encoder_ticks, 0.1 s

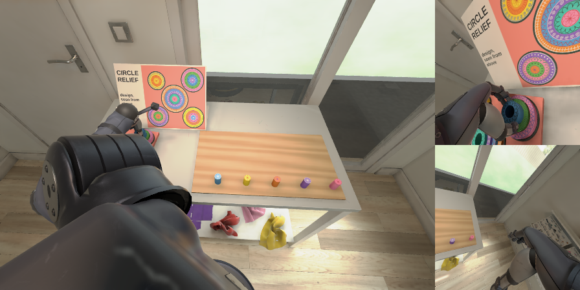R joints 91 35 -64 117 -115 105 -108, 499 -101 450, 0 0 -100, 100 0 0, 96, tips 15 -12 123, 21 106 124, 4 106 125, -13 107 122, -28 104 102. L joints -35 37 46 91 19 -65 54, 211 724 73, -1 0 -100, -14 -99 0, 42, tips 15 -17 124, 24 -75 125, 6 -74 126, -10 -43 56, -22 -42 51. Torso joints 808. Base. Head 49 52. Camera 100 57 712, 40 47 -79, 75 -66 0
3082,2441,1316,3380,737,3246,824,96,15,-12,123,21,106,124,4,106,125,-13,107,122,-28,104,102,1655,2468,2573,3082,2268,1306,2666,42,15,-17,124,24,-75,125,6,-74,126,-10,-43,56,-22,-42,51,808,0,0,2048,2606,2639

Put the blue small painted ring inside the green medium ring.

3082,2442,1316,3381,738,3246,823,96,15,-12,123,21,106,124,4,106,125,-13,107,122,-28,104,102,1663,2465,2562,3069,2260,1319,2666,29,15,-19,124,24,-74,125,6,-73,126,-11,-42,56,-22,-42,51,808,0,0,2048,2606,2639
